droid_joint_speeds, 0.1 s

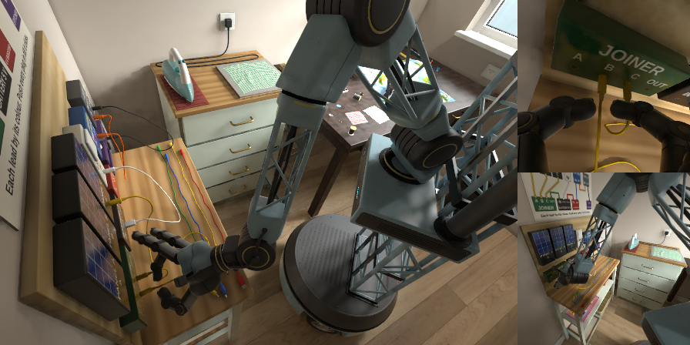R joints -35 44 24 118 -143 46 -150, 574 587 862, 69 45 -56, 71 -58 40, 16, tips 0 -21 157, 30 126 156, 0 18 159, -30 126 155. Torso joints 447. Base. Camera 335 702 1519, 18 -64 -75, -92 -37 10

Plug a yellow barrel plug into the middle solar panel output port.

[0.06, -0.18, 0.04, 0.49, -0.14, 0.24, 0.26, 0.87, 0.000, 0.007, 0.011, 0.000, 0.000, 0.000, 0.000, 0.000, 0.000, 0.000, 0.000, 0.000, 0.000, 0.000, 0.000, 0.00]
